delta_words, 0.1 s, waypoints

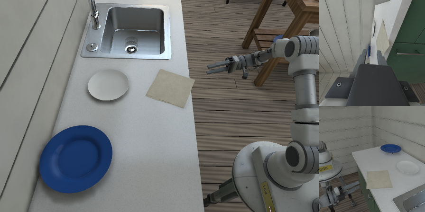R 283 757 732, -97 10 -23, 10 99 3, 31. Camera 835, 4 83 56, 100 -4 0

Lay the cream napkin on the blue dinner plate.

R down 35 away 3 tipaway 0
